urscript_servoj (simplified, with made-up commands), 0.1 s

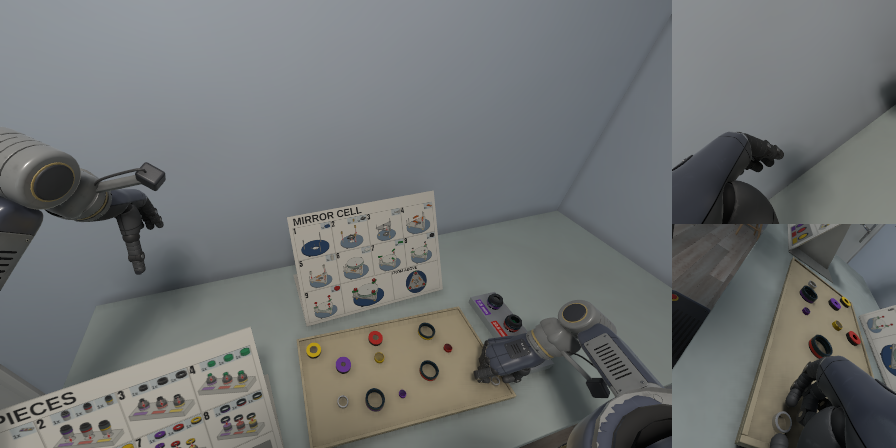R joints 95 52 -89 65 90 -87 -110, 320 -447 9, 0 0 -100, 22 98 0, 16, tips 17 25 106, 17 69 108, 6 44 74, -10 40 66, -22 38 59. L joints 39 77 -52 92 51 -98 34, 568 209 364, 0 0 -100, -100 0 0, 96, tips 15 12 123, 21 -106 124, 4 -106 125, -13 -107 122, -28 -104 102. Torso joints 684. Base. Camera 117 -22 717, 76 -19 -63, -24 -97 0
right: servoj([1.6642, 0.9103, -1.5495, 1.1304, 1.5764, -1.5139, -1.9126])
right: rq_move(212)
right: set_thumb([0.017, 0.025, 0.106])
right: set_index([0.017, 0.069, 0.108])
right: set_middle([0.006, 0.044, 0.074])
right: set_ring([-0.010, 0.040, 0.066])
right: set_little([-0.022, 0.038, 0.059])
left: servoj([0.6744, 1.3491, -0.9087, 1.6088, 0.8818, -1.7145, 0.5949])
left: rq_move(0)
left: set_thumb([0.015, 0.012, 0.123])
left: set_index([0.021, -0.106, 0.124])
left: set_middle([0.004, -0.106, 0.125])
left: set_ring([-0.013, -0.107, 0.122])
left: set_little([-0.028, -0.104, 0.102])
set_torso([0.684])
set_base([0.000, 0.000, 0.0000])

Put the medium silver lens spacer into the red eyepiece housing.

right: servoj([1.6645, 0.9095, -1.5498, 1.1308, 1.5758, -1.5130, -1.9127])
right: rq_move(213)
right: set_thumb([0.017, 0.027, 0.106])
right: set_index([0.017, 0.067, 0.108])
right: set_middle([0.006, 0.044, 0.075])
right: set_little([-0.021, 0.039, 0.059])
set_base([0.000, 0.000, 0.0004])
